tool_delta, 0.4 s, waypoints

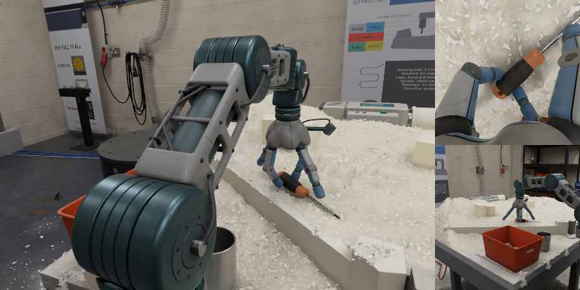R 160 341 736, 1 100 2, -88 2 -47, 29, tips 0 -23 158, 112 0 148, 0 25 158, -115 0 146. Camera 1274, -2 31 95, 100 5 0

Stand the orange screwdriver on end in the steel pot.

R517498447500500500485t500504499i500500500m500494498r498500498
